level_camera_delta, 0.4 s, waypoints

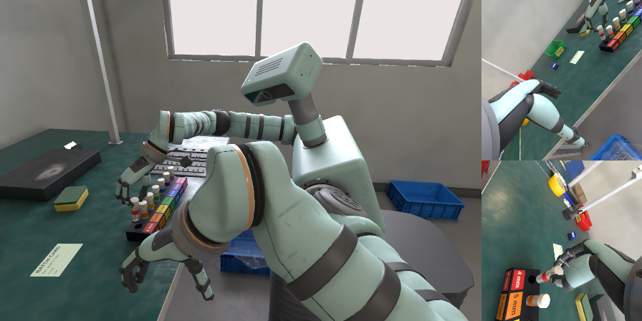R -257 376 537, -18 98 9, -71 -7 -70, 13, tips 12 25 104, 20 51 105, 5 52 105. L -87 301 235, 0 100 0, 98 0 -20, 81, tips 13 10 103, 18 -89 104, 3 -90 105. Base. Camera 494, 1 44 90, 100 -1 0

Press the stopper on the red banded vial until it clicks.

R501501503493500504487t501513496i499492497m500494498 L500500501 B500500500
